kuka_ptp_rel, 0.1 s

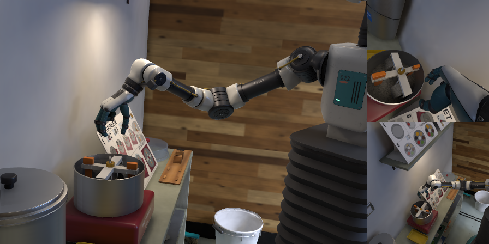R joints 31 50 84 41 -78 9, 526 -559 294, 0 0 -100, 97 -26 0, 48, tips 15 15 124, 24 78 125, 6 79 126, -10 40 66, -21 39 60. Torso joints 359. Base. Camera 1275 462 692, -70 -66 -27, -70 71 8

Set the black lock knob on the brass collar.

PTP_REL {A1 -0.08, A2 0.06, A3 0.11, A4 0.04, A5 0.00, A6 0.08}
GRIP(48.7)
SET_base({forward -1.0, left -3.2, turn_left -2.97})
